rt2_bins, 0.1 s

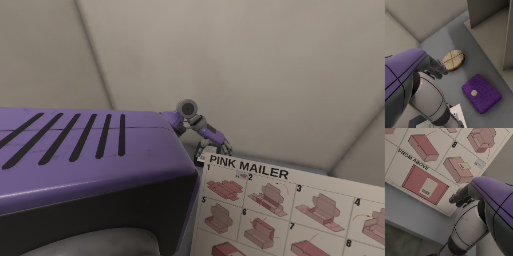R 398 -125 117, -2 -1 -100, 71 71 -2, 96, tips 15 -12 123, 21 104 125, 4 107 125, -13 107 122. L 375 399 126, 3 -2 -100, -81 58 -3, 96, tips 15 12 123, 21 -106 124, 4 -106 125, -12 -107 122. Base. Head 66 31. Camera 141 82 493, 35 78 -52, 91 -41 0

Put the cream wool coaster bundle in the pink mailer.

0 128 128 128 128 128 128 0 128 128 128 128 128 128 128 128 128 128 128 128 129 127 128 128 128 128 0 128 128 128 128 128 128 128 128 128 128 128 128 128 128 128 128 128
